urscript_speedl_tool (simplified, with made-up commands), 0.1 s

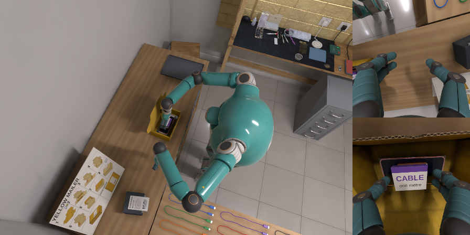R -14 1461 743, -1 100 -2, -37 -2 -93, 90, tips 0 -54 145, 12 53 147, -12 53 147. L -40 1340 405, 0 100 0, -58 0 -81, 62, tips 0 40 145, 12 -39 147, -12 -39 147. Base. Camera 1510, 3 88 47, 100 -4 0

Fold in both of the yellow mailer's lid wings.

right: speedl(in_tool([0.001, 0.001, -0.013, 0.00, 0.00, 0.00]), a=5)
right: rq_move(71)
right: set_thumb([0.000, 0.000, 0.000])
right: set_index([0.000, 0.000, 0.000])
right: set_middle([0.000, 0.000, 0.000])
left: speedl(in_tool([0.000, 0.000, 0.000, 0.00, 0.00, 0.00]), a=5)
left: rq_move(128)
left: set_thumb([0.000, 0.000, 0.000])
left: set_index([0.000, 0.000, 0.000])
left: set_middle([0.000, 0.000, 0.000])
set_base([0.000, 0.000, 0.00])
